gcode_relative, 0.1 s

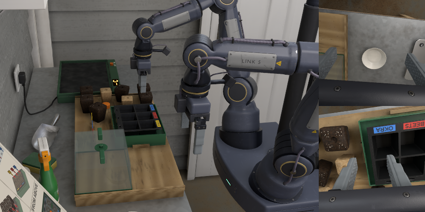R 410 -315 176, 0 -1 -100, 5 100 -1, 47. L 375 215 289, 0 0 -100, 0 100 0, 110. Camera 640 1012 822, -19 -86 -48, -98 20 4

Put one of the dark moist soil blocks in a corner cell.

T1 G91 G1 X-1.9 Y-4.5 Z-0.7 A0.0 B0.0 C0.0 S46.4
